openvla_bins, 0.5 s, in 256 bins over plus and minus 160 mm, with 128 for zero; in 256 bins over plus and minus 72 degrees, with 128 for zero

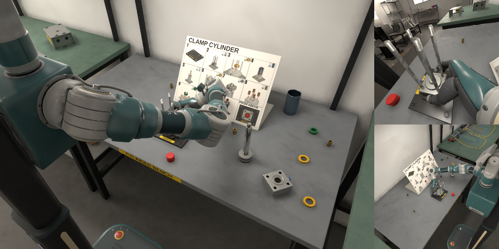R -50 4 1088, -38 92 1, -83 -35 44, 68, tips 14 5 124, 25 88 125, 9 87 125, -10 43 56, -22 42 51. Base. Camera 771, -6 -74 -67

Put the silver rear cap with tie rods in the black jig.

128 127 128 128 128 128 244 128 120 128 127 136 128 126 138 128 128 126 134 129 126 133 128 128 128
